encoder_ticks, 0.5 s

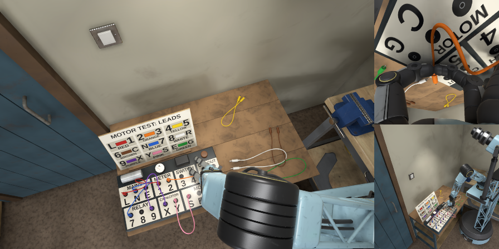R joints -83 48 -20 129 -14 7 34, 331 392 60, 25 -13 -96, 65 76 7, 0, tips 0 -16 157, 30 119 162, 0 3 160, -30 118 162. Torso joints 522. Camera 108 483 1172, 42 0 -91, -14 -99 -6
1108,2594,1822,3517,1890,2122,2435,0,0,-16,157,30,119,162,0,3,160,-30,118,162,522

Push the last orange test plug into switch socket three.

1102,2549,1813,3530,1886,2148,2427,0,0,-3,150,30,106,171,0,-17,146,-30,105,172,522
